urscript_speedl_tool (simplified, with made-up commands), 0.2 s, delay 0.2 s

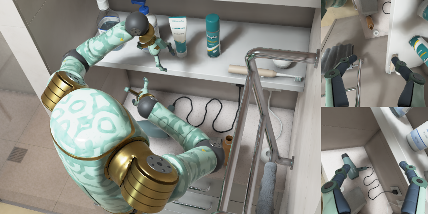R -204 999 887, -27 48 84, 55 -64 54, 72, tips 0 -41 96, 0 42 97. L -90 876 885, 42 91 0, 43 -20 88, 50, tips 0 31 96, 0 -30 97. Camera 1465, -10 77 63, 99 13 0

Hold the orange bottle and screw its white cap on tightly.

right: speedl(in_tool([-0.193, 0.075, -0.056, -0.56, -0.23, 0.97]), a=5)
right: rq_move(34)
right: set_thumb([0.000, 0.000, 0.000])
right: set_index([0.000, 0.000, 0.000])
left: speedl(in_tool([0.034, 0.003, 0.062, 0.13, 0.19, -0.88]), a=5)
left: rq_move(103)
left: set_thumb([0.000, 0.000, 0.000])
left: set_index([0.000, 0.000, 0.000])
